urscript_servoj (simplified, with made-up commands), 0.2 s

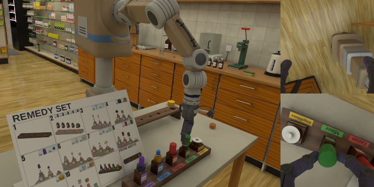R joints 50 100 -106 82 -35 12 -136, 98 -674 104, 0 0 -100, -83 -56 0, 26, tips 0 -21 146, 0 21 146. L joints -26 147 34 115 -59 40 -113, 344 322 418, 0 0 -100, 0 -100 0, 126, tips 0 75 146, 0 -74 147. Torso joints 689. Base. Camera -454 -1267 547, 46 82 -33, 88 -47 6
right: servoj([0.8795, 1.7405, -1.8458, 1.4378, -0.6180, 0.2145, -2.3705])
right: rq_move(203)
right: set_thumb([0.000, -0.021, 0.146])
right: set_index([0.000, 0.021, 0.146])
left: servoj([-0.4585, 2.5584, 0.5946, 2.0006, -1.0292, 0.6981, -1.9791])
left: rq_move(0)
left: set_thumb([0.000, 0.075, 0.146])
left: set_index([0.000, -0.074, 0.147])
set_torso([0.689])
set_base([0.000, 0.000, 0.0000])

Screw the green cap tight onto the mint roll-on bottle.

right: servoj([0.8674, 1.7143, -1.8772, 1.4170, -0.5724, 0.2195, -2.3463])
right: rq_move(233)
right: set_thumb([0.000, -0.004, 0.140])
right: set_index([0.000, -0.002, 0.137])
set_base([0.000, 0.000, -0.0002])
